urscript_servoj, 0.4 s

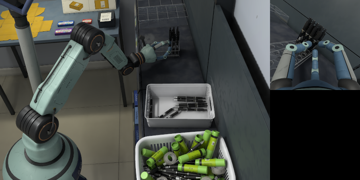R joints -52 45 102 -157 68 -108, 507 526 84, 86 50 5, 50 -87 4, 22, tips 0 -19 147, 16 10 146, -16 10 146. Torso joints 293. Base. Camera 434 -744 1012, -7 72 -69, 100 1 -8
servoj([-0.9023, 0.7844, 1.7860, -2.7459, 1.1952, -1.8866])
rq_move(216)
set_thumb([0.000, -0.019, 0.147])
set_index([0.016, 0.010, 0.146])
set_middle([-0.016, 0.010, 0.146])
set_torso([0.293])
set_base([0.000, 0.000, 0.0000])

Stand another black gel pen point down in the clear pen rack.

servoj([-0.9713, 0.6942, 1.9014, -2.4629, 1.2493, -1.8832])
set_index([0.016, 0.010, 0.147])
set_middle([-0.017, 0.010, 0.147])
set_base([0.000, 0.000, -0.0001])
